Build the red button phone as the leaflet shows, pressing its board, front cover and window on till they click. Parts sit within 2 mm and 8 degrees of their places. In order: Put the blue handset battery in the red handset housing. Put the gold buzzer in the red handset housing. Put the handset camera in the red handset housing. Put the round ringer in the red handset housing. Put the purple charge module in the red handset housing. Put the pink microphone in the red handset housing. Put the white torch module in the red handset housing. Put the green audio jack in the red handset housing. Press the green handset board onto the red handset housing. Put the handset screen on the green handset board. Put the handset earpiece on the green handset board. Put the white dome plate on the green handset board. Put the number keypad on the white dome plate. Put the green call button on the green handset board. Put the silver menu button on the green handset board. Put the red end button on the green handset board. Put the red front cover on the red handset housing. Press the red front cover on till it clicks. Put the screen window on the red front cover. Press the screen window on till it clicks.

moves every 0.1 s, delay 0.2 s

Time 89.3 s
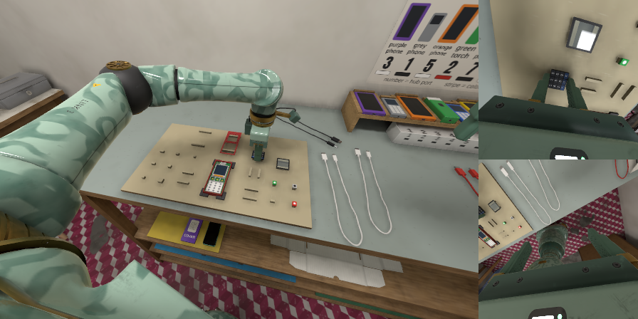C547 R584538289500600500589500454110e613497224 L515604353500600501479501402034e445541334 E528547

hold
L500494499
L499490498
L491490491
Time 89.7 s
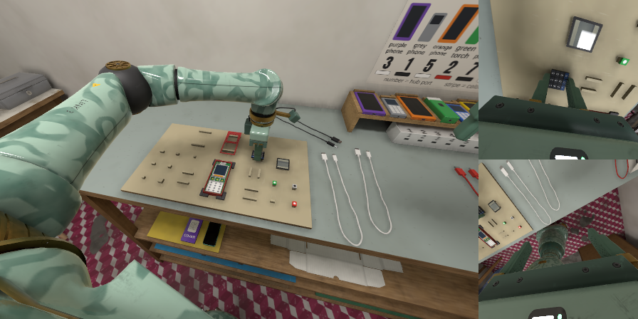C547 R584538289500600500589500454110e613497224 L515604353500600501479501402033e445541334 E528547

L482492483
L473493475
L467495468
L464498465
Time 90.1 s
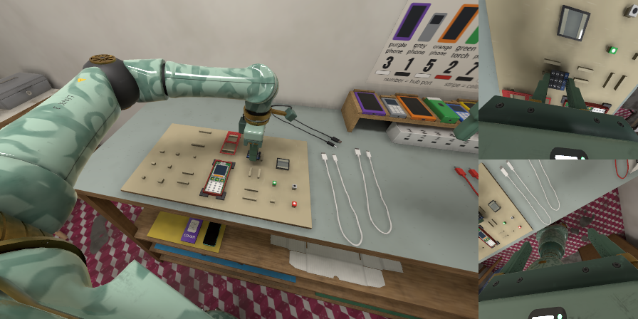C547 R584538289500600499589500454110e613497224 L509600348500600502479501402033e440538334 E528547

L464499465
L464500465
L465501466
L471504472
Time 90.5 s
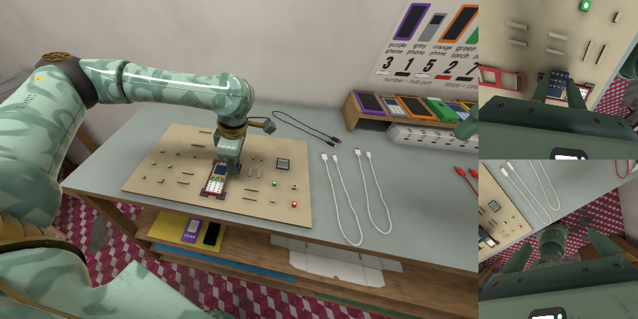C547 R584538289500600499589500454110e613497224 L494599333500600502479502402033e424536331 E528547

L479507480
L489509489
L496508496
L499504499
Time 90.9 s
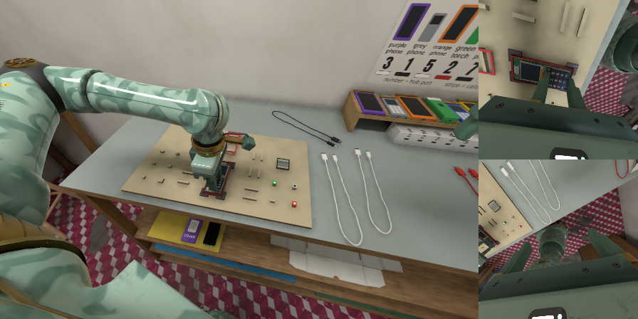C547 R584538289500600500589500454110e613497224 L483601323500600502479502402033e412537327 E528547

L500501500
hold
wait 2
L500500499500499500504
hold
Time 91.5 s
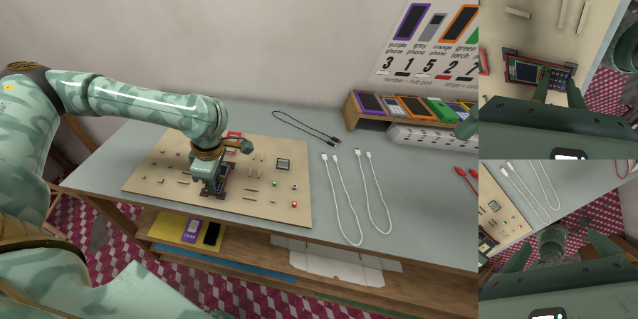C547 R584538289500600500589500454110e613497224 L483603322500600501479501402033e411538326 E528547

hold
hold
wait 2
L500495500
L501492500500500500497
